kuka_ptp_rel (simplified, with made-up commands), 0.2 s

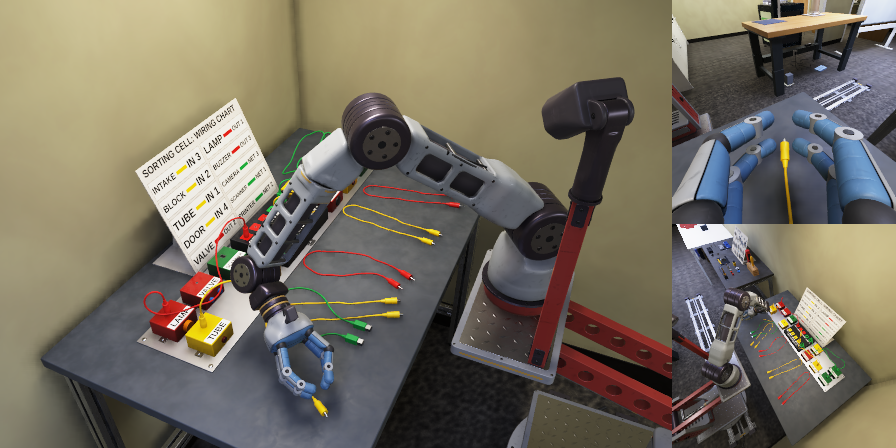R joints -35 49 97 57 81 -59, 595 453 69, -77 47 -43, 53 85 -1, 19, tips 18 -18 147, 18 17 147, -18 17 147, -18 -17 147. Torso joints 345. Base. Camera 270 1028 930, 35 -72 -60, -91 -42 -2

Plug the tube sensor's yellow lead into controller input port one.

PTP_REL {A1 0.03, A2 0.79, A3 -0.09, A4 0.07, A5 -0.37, A6 -0.61}
GRIP(19.5)
